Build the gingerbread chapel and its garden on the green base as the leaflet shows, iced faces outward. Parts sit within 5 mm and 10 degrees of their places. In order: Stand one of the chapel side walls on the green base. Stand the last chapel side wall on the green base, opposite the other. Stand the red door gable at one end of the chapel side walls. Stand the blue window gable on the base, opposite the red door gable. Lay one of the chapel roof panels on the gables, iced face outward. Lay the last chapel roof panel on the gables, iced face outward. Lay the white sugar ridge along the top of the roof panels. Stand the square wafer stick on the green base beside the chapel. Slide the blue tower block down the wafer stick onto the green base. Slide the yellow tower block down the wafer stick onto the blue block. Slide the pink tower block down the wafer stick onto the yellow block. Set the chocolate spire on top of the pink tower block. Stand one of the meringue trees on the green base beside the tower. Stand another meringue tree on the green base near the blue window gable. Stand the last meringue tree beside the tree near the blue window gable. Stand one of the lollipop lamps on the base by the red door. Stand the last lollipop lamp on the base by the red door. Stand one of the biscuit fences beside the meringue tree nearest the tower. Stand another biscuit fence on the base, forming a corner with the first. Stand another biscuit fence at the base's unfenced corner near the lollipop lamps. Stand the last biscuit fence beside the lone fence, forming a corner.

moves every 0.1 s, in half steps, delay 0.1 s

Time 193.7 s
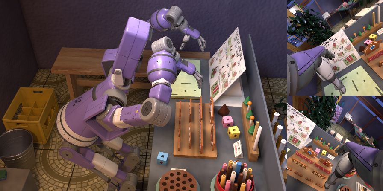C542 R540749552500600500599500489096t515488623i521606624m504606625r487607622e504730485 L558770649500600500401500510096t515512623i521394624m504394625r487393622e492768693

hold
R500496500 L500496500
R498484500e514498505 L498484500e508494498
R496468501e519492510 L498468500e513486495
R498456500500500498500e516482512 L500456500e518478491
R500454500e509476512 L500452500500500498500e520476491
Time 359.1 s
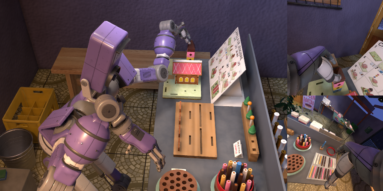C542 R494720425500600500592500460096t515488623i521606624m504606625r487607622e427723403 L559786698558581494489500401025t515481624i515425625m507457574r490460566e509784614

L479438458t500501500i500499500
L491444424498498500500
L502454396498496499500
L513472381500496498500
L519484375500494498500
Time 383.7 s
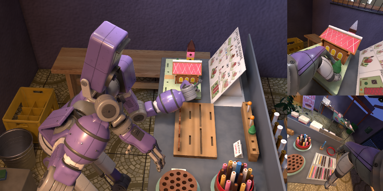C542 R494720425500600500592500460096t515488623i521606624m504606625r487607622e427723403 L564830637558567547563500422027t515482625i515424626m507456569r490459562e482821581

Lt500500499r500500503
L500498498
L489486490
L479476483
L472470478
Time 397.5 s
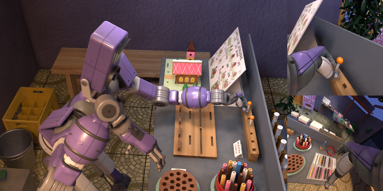C542 R494720425500600500592500460096t515488623i521606624m504606625r487607622e427723403 L627821582566571474464500407009t515470624i515436625m506456574r490460566e513801587

Lt499497500i500504500
Lt500497500i500504500
Lt500497500i500504500
Lt500497500i500504500
Lt500497500i501504500
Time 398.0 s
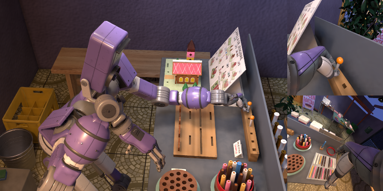C542 R494720425500600500592500460096t515488623i521606624m504606625r487607622e427723403 L627822582566570474464500407001t515466624i516442625m506456574r490460566e513801587

Lt500498499i500503499
Lt500494498i501507497m500500497r500500498
Lt501491497i502509496r500500497
Li501508497m500500497
Lt501490497m500500497r500500497
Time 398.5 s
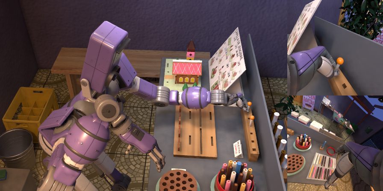C542 R494720425500600500592500460096t515488623i521606624m504606625r487607622e427723403 L627822582566570474464500407000t515465624i516444625m506456572r490460565e513801587

L500498500m500500497r500500497
L500486500i501508497m500500497
L500470500m500500497r500500497
L490462502
L476462504m500500497r500499497
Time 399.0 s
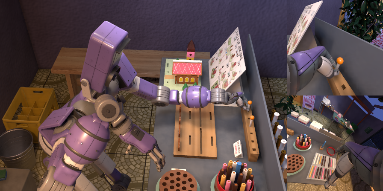C542 R494720425500600500592500460096t515488623i521606624m504606625r487607622e427723403 L627819582566570475464500407000t515464624i516444625m507456568r490460560e513800587

L448460513e471510540
L421458522t502491497m500500497r500499498e451516560
L401456534499502502500
L396456539499504502500
L395454548499506502500m500499498r500499499
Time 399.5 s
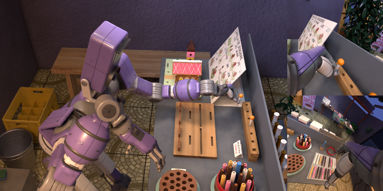C542 R494720425500600500592500460096t515488623i521606624m504606625r487607622e427723403 L611808586566570474464500407000t515464624i516444625m507456564r490459557e504803599

L398456553499506502500e425498569
L403458556499506502500e423494561
L404460560500506502500e422496551
L403460566500506502500e419498539
L405462572499506502500
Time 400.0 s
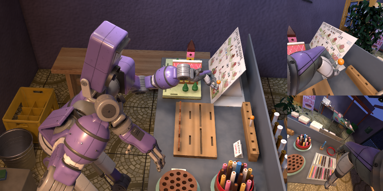C542 R494720425500600500592500460096t515488623i521606624m504606625r487607622e427723403 L583795600564571470459499409000t515464624i516444625m507455562r490458556e483804615

L410464575
L409468579500498502500
L412470583500490502500
L416474584500482502500
L419482587500472500500e452504498
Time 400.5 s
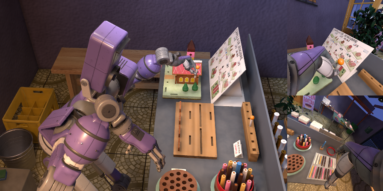C542 R494720425500600500592500460096t515488623i521606624m504606625r487607622e427723403 L558786621564571470459498409000t515464624i516444625m507455562r490458556e464805619

L421488593500466500500
L424496598500464500500
L430504598500462500500
L435518601500460500500
L443532601502460501500
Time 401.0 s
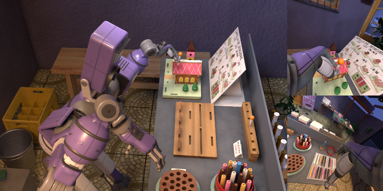C542 R494720425500600500592500460096t515488623i521606624m504606625r487607622e427723403 L538783646570571490488498401000t515464624i516444625m507455562r490458556e453807617

L455550596502462501500e472512478
L465566590502462500500e481516474
L479584580502460500500e495524466
L489600569502460500500e508528461
L499606554502468500500e514528459
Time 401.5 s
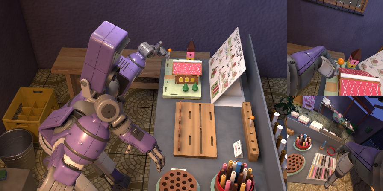C542 R494720425500600500592500460096t515488623i521606624m504606625r487607622e427723403 L526798672569571516523499403000t515464624i516444625m507455562r490458556e447811610

L506612540502476500500e516528459
L510596522502486500500e514522465
L509574510e508514475
L505542505500498500500e505508486
L502516501e503502495
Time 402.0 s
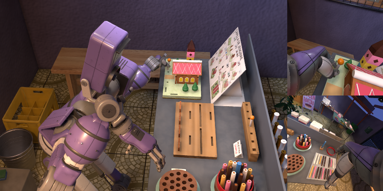C542 R494720425500600500592500460096t515488623i521606624m504606625r487607622e427723403 L527823682565570528540500408000t515464624i516444625m507455562r490458556e450817601

Le502500500
hold
L500502498
L500504500499500496500
L498506500498500490500
L496506501497500486500
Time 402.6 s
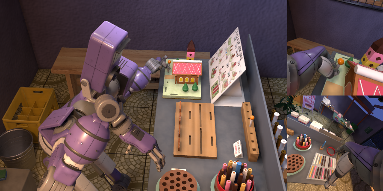C542 R494720425500600500592500460096t515488623i521606624m504606625r487607622e427723403 L528825682566570528540499409000t515464624i516444625m507455562r490458556e451817600

L496506501499500488500
L499506502500500492500
L500506500
L500500500
L502498500500500502500
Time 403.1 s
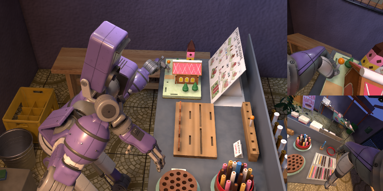C542 R494720425500600500592500460096t515488623i521606624m504606625r487607622e427723403 L527826682571564528540495409000t516464624i516444625m507455562r490458556e449818598

hold
hold
hold
hold
L500496500498500499500
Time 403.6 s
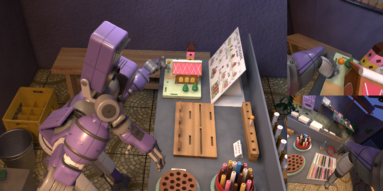C542 R494720425500600500592500460096t515488623i521606624m504606625r487607622e427723403 L527826682571565528540495409000t516464624i516444625m507455562r490458556e450818598

L500490500
L500492500500500500500
hold
hold
hold
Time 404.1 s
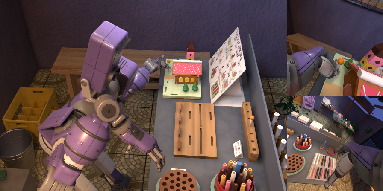C542 R494720425500600500592500460096t515488623i521606624m504606625r487607622e427723403 L527825682571565527540494409000t516464624i516444625m507455562r490458556e450818599

L500504500502500500500
L498508500504500499500
L500510498504500499500
L500508500
L500506500502500500500
L500500500500500500500
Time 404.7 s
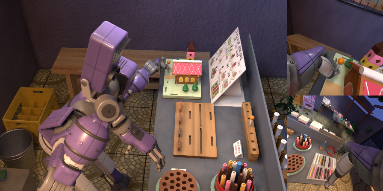C542 R494720425500600500592500460096t515488623i521606624m504606625r487607622e427723403 L527826682572564529540496409000t516464624i516444625m507455562r490458556e450819597

hold
hold
hold
hold
hold
L500500500
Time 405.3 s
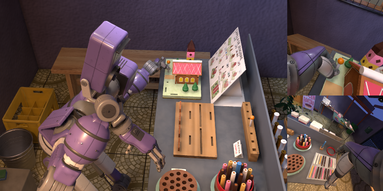C542 R494720425500600500592500460096t515488623i521606624m504606625r487607622e427723403 L527826682572564529540496409000t516464624i516444625m507455562r490458556e450819597

hold
hold
L500494500
L500490500
hold
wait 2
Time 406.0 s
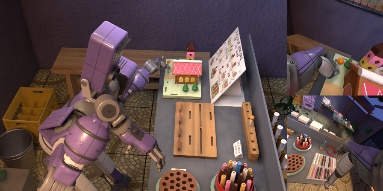C542 R494720425500600500592500460096t515488623i521606624m504606625r487607622e427723403 L527825682572564529540496409000t516464624i516444625m507455562r490458556e450818597

hold
L500502500502500500500
L500506500
L500508500502500501500
L499508502
L498506500502500500500
L498506500
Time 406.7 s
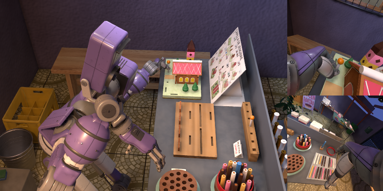C542 R494720425500600500592500460096t515488623i521606624m504606625r487607622e427723403 L527826682571564530540498408000t516464624i516444625m507455562r490458556e450819597

L500504500
L500504500
L500506500t500492497r500499500
L500508500
L502508500
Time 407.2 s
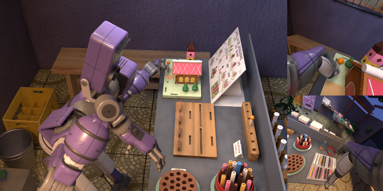C542 R494720425500600500592500460096t515488623i521606624m504606625r487607622e427723403 L527827682572563530540498408000t516464624i516444625m507455562r490457556e449819596

L501508498
L500510498502500501500
L500510500
L500508500
L500500500
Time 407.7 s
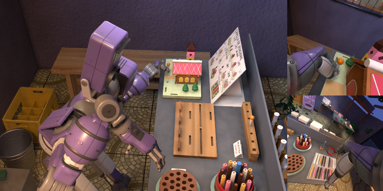C542 R494720425500600500592500460096t515488623i521606624m504606625r487607622e427723403 L527830682571563531540500408000t515464623i516444625m507455562r490457556e449820595

hold
hold
hold
hold
hold
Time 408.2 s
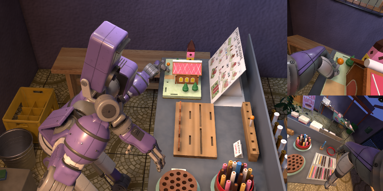C542 R494720425500600500592500460096t515488623i521606624m504606625r487607622e427723403 L527829682571563531540500408000t515464623i516444625m507455562r490457556e450820595

hold
L500502500
L500504498500500498500
hold
hold
hold
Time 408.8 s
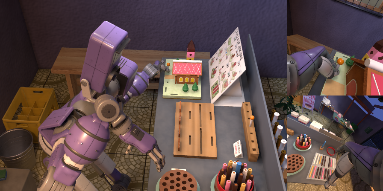C542 R494720425500600500592500460096t515488623i521606624m504606625r487607622e427723403 L527830682572563531540499408000t515464623i516444625m507455562r490457556e449820594

L500502500t500493498i501507498
L500500500t500494499i501505499m500500501
Lt500496499i501504499m500500502r500501501
Lt500497499i500503499
Lt500499500i500501500m500500499
Lt500500499i499500500r500499499
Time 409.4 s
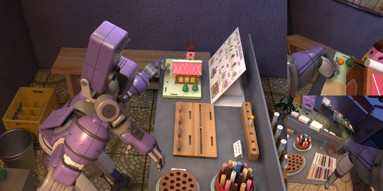C542 R494720425500600500592500460096t515488623i521606624m504606625r487607622e427723403 L527829682572563531540499408001t515465624i516444625m507455564r490458557e449820594

Lt500501500i500499500
Lt500502500i500498500
Lt500502500i500497500
Lt500506500i499492500m500500502r500501502
Lt500506501i499492500r500502505
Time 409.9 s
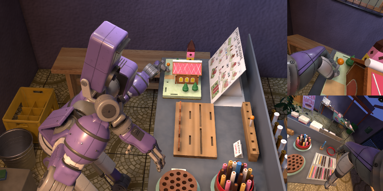C542 R494720425500600500592500460096t515488623i521606624m504606625r487607622e427723403 L527830682572563531540499408004t515467624i516441625m507455562r490456556e449820594

Lm500501507r500503506
Li500497500m500501504r500502507
Lt500501500m499501507r500501505
Li500499500m499500505
Lm500500505r500500502
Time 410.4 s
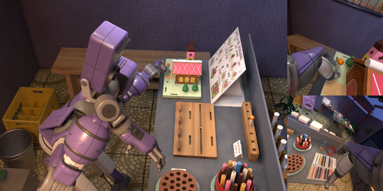C542 R494720425500600500592500460096t515488623i521606624m504606625r487607622e427723403 L527830682572563531540499408013t515473624i515433625m506457570r490460565e449820594

hold
Lm500500502
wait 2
L486488493
L472476487
L464466480
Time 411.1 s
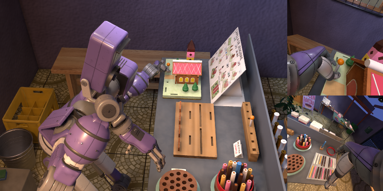C542 R494720425500600500592500460096t515488623i521606624m504606625r487607622e427723403 L526829681572563531540499408014t515473624i515432626m506457574r490460566e448820594

L467460469
L479450443499500504500
L496444419498500507500e493506479
L518444400496500509500e517508485
L537450395495500514500e544510495
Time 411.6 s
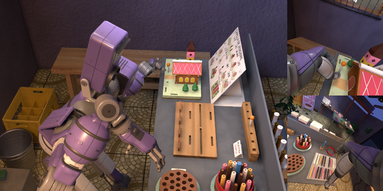C542 R494720425500600500592500460096t515488623i521606624m504606625r487607622e427723403 L519817669570565531540500409014t515473624i515432626m506457574r490460566e442820589

L552456396494500518500e570508507
L561464400493500520500e589504516
L569468400491502521500
L573472401491504521500e626498482
L577478406492508518500e632498435
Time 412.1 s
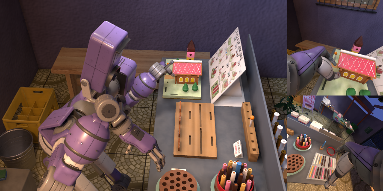C542 R494720425500600500592500460096t515488623i521606624m504606625r487607622e427723403 L533806641559576527541501409014t515473624i515432626m506457574r490460566e462822590

L581480405494514518500e621492423
L583484406496520516500e591484445
L584488408497526511500e571482440
L583492415497528505500e553484441
L585496414498530500500e540486455
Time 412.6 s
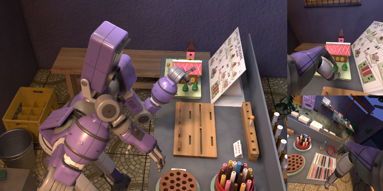C542 R494720425500600500592500460096t515488623i521606624m504606625r487607622e427723403 L554802615549586516527502404014t515473624i515432626m506457574r490460566e489819574

L585500414501530496500e526488475
L586504416500530492500e518492483
L588508417498530486500e513494480
L589512419497530482500e509496477
L587516422497530482500e507494504
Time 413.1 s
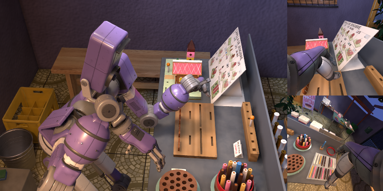C542 R494720425500600500592500460096t515488623i521606624m504606625r487607622e427723403 L577802591555583501500502400014t515473624i515432626m506457574r490460566e497816566

L589518421495530481500e513490536
L589526428494528483500e516490529
L591532429494528485500e519490503
L590536431495524487500e523486486
L588540434495520489500e528480480
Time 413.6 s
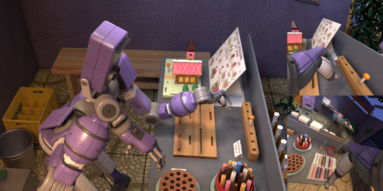C542 R494720425500600500592500460096t515488623i521606624m504606625r487607622e427723403 L602807570565575483474501403014t515473624i515432626m506457574r490460566e502813568

L571540449496512493500
L551536466497506495500
L527522483
L507508496
hold
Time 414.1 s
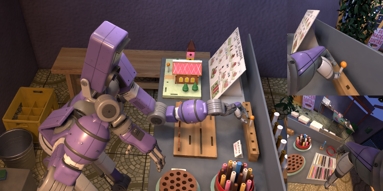C542 R494720425500600500592500460096t515488623i521606624m504606625r487607622e427723403 L619816558566570475464500407014t515473624i515432626m506457574r490460566e509808563

hold
hold
hold
L510512498
L519522493500500502500t500497500i500503500
L522524490t500495500i500505500
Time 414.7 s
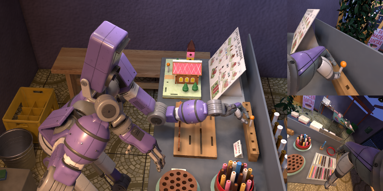C542 R494720425500600500592500460096t515488623i521606624m504606625r487607622e427723403 L620818557566570475464500407014t515473624i515432626m506457574r490460566e510807562

L521522493i500505500
L513516495t500496500i500506500
L505508497t500496500i500506500
Lt500496500i501506500
Lt500496500i501506500
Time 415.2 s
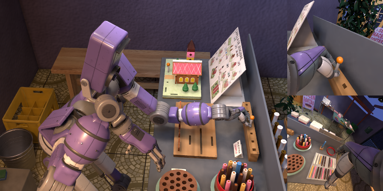C542 R494720425500600500592500460096t515488623i521606624m504606625r487607622e427723403 L624822556566571475464500407003t515467624i516441626m506456574r490460566e511806561

Lt500496500i501506500
Lt500498499i500503499
Lt501494498i501507497m500500498r500500499
L500500500t501490496i502510495m500500497r500500497
L500496500m500500497
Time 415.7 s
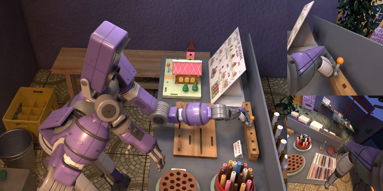C542 R494720425500600500592500460096t515488623i521606624m504606625r487607622e427723403 L624822556566571475464500407000t515465624i516444626m506456573r490460566e511806561

L500484500t501489497i501510497m500500497r500500497
L499470502t501490497m500500497r500500497
L491462506m500500497
L477462514m500500497r500500497
L448468532498502500500
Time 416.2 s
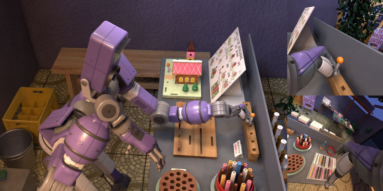C542 R494720425500600500592500460096t515488623i521606624m504606625r487607622e427723403 L623816556566571475464500407000t515464624i516444626m506456569r490460561e512805561

L422474551496504501500m500500497r500499497e450542548
L405480564493506504500e439544561
L400484569489510505500m500500497r500499498e434538563
L399488573487512505500e430532564
L401492573487510507500m500499498r500499499e431524561
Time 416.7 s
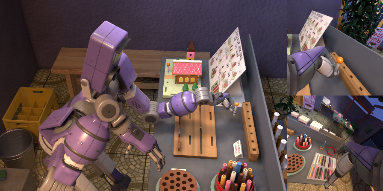C542 R494720425500600500592500461096t515488623i521606624m504606625r487607622e427723403 L602809570564570468460494408000t515464624i516444626m506456565r490459557e498815573

L400494577487510507500
L401496579489512507500
L401498581491512506500
L405500580491510506500
L406502582495510503500
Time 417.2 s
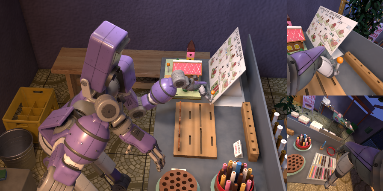C542 R494720425500600500592500460096t515488623i521606624m504606625r487607622e427723403 L573808592555569454451482415000t515464624i516444626m506455563r490458557e475820590

L406502582499512502500
L408504584502510500500
L408506586504510499500
L411508587507506496500
L413510588509504494500
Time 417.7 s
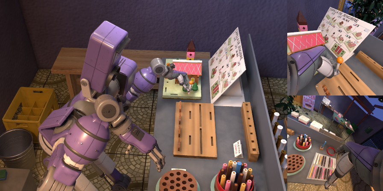C542 R494720425500600500592500460096t515488623i521606624m504606625r487607622e427723403 L550808612551569449444482419000t515464624i516444626m506455563r490458557e456819597

L418514589511502493500
L423518592511500493500
L428522597511500493500
L435528601511500493500e466488503
L456538602509498494500
